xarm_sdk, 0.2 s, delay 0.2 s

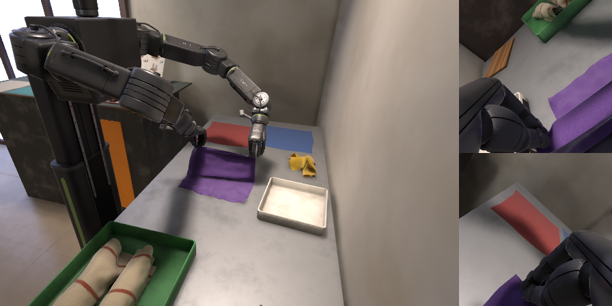R 326 133 919, 1 21 -98, 9 97 21, 0, tips 11 37 104, 17 41 105, 2 39 106, -11 38 103, -23 40 91. L 558 121 920, 0 -8 -100, -3 100 -8, 0, tips 12 -37 105, 15 -44 106, 4 -43 106, -11 -39 102, -23 -40 92. Base. Camera 678 -727 1383, -21 85 -48, 97 25 3
right.set_servo_cartesian([325.6, 133.5, 918.8, 168.0, -0.3, 175.1])
right.set_gripper_position(0)
right.move_thumb(11.3, 37.3, 103.6)
right.move_index(17.3, 41.2, 105.2)
right.move_middle(1.9, 39.0, 106.0)
right.move_ring(-10.6, 38.5, 102.6)
right.move_little(-22.7, 40.1, 91.2)
left.set_servo_cartesian([558.1, 121.3, 919.6, -175.3, 0.0, -178.3])
left.set_gripper_position(0)
left.move_thumb(12.1, -36.9, 105.1)
left.move_index(14.8, -43.5, 105.7)
left.move_middle(4.3, -43.2, 105.8)
left.move_ring(-10.8, -38.7, 101.8)
left.move_little(-22.6, -40.0, 92.2)
base.move(0.0, 0.0, 0.0)

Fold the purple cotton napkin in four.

right.set_servo_cartesian([325.8, 177.5, 892.9, 172.2, -0.1, 174.7])
right.set_gripper_position(6)
right.move_thumb(15.8, 58.6, 93.0)
right.move_index(16.1, 26.6, 98.4)
right.move_middle(4.5, 31.3, 101.7)
right.move_ring(-10.5, 39.0, 102.4)
right.move_little(-22.7, 40.5, 91.7)
left.set_servo_cartesian([558.8, 165.3, 892.1, -172.0, 0.1, -178.3])
left.move_thumb(15.6, -62.8, 93.1)
left.move_index(16.5, -28.3, 99.6)
left.move_middle(4.3, -35.2, 101.6)
left.move_ring(-10.8, -38.6, 101.7)
base.move(-0.1, 0.0, 0.0)
